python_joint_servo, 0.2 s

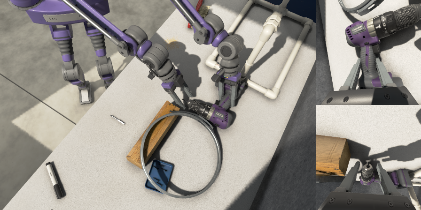R joints -42 70 103 0 48 -7, 582 425 35, 39 45 -80, -74 67 2, 52. L joints 36 58 111 19 61 87, 618 587 30, 45 5 -89, -70 -61 -38, 40. Torso joints 287. Camera 1011 191 927, -43 12 -89, 21 98 3
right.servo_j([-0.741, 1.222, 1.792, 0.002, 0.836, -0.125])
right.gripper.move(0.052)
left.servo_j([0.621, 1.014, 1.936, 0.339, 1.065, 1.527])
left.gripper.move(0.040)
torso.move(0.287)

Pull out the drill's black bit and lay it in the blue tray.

right.servo_j([-0.745, 1.218, 1.785, -0.023, 0.861, -0.127])
left.servo_j([0.620, 1.028, 1.935, 0.338, 1.069, 1.534])
left.gripper.move(0.031)
